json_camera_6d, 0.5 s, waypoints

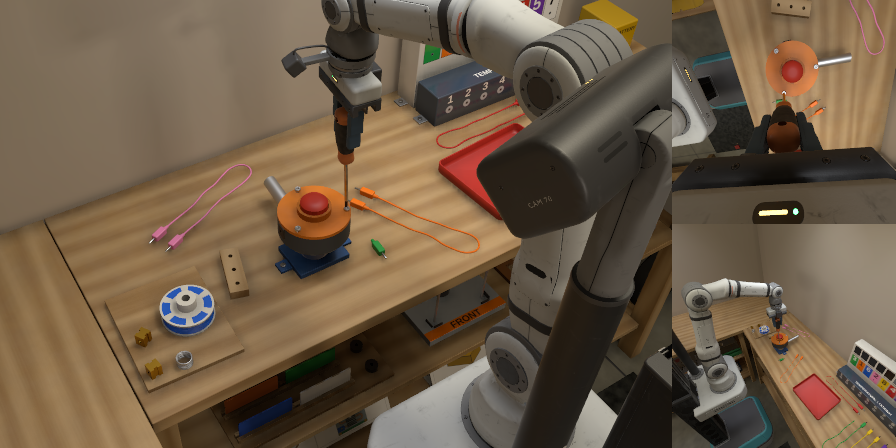R 17 -140 1260, -3 71 71, -45 -64 62, 31. Base. Camera 1920, 2 -71 -71
{"arm": {"position": [0.017, -0.140, 1.260], "rotation": [-0.893, 0.300, -0.334, -0.448, -0.642, 0.622], "gripper": 0.031}, "base": [0.000, 0.000, 0.000]}

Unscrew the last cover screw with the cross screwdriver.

{"arm": {"position": [0.016, -0.136, 1.268], "rotation": [-0.999, -0.040, -0.001, 0.028, -0.712, 0.702], "gripper": 0.022}, "base": [0.000, 0.000, 0.000]}
